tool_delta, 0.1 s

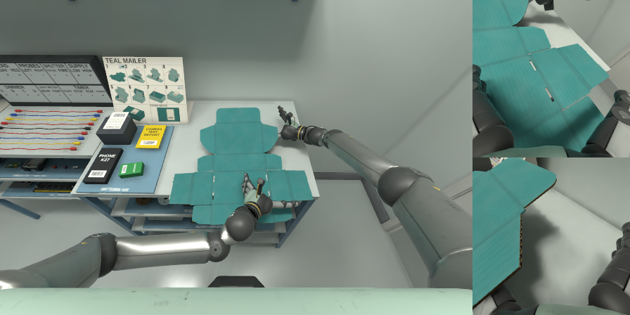R 148 609 659, -76 29 58, 55 -20 81, 126, tips 0 -103 125, 23 101 129, 0 101 129, -23 101 129. L 123 627 338, 49 48 73, 85 -11 -51, 126, tips 0 103 125, 23 -101 130, 0 -101 130, -23 -102 128. Base. Head 0 52. Camera 1512, 0 79 61, 100 0 0

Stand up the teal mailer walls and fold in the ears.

R514496496506500499500t500500500i500501500m500501500r500501500 L493498501498500495500t500500500i500498499m500498499r500499499 B500500500
